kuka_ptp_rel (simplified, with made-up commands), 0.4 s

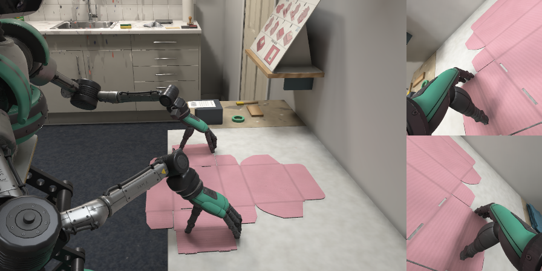R joints 34 59 -45 110 31 -68 57, 503 -276 817, -4 0 -100, 98 -19 -4, 96, tips 15 -12 123, 21 106 124, 4 107 125, -13 107 122, -28 104 102. L joints 44 31 -44 90 32 -69 27, 581 145 818, -6 1 -100, -98 19 6, 96, tips 15 12 123, 21 -105 124, 5 -107 125, -13 -107 122, -28 -104 102. Torso joints 261. Base. Camera 279 -937 1415, 26 86 -43, 96 -28 1

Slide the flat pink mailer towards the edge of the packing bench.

R: PTP_REL {A1 -4.97, A2 5.55, A3 0.95, A4 9.02, A5 -1.49, A6 -0.83, A7 5.72}
R: SET_middle({middle_x 0.0, middle_y -1.4, middle_z -0.1})
L: PTP_REL {A1 -5.41, A2 5.50, A3 1.42, A4 10.71, A5 -0.27, A6 -1.92, A7 3.25}
L: SET_middle({middle_x -1.0, middle_y 1.0, middle_z 0.5})
